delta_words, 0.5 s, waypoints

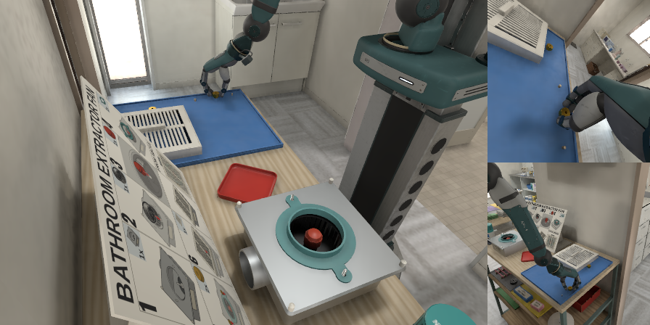R -65 469 912, 0 100 0, -98 0 17, 21, tips 16 29 125, 21 66 125, 4 64 125. Base. Camera 496, 3 64 77, 100 -5 0

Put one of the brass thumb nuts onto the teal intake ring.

R right 0 tipaway 0 close 6t499501500i500493500m500497500 B500500500
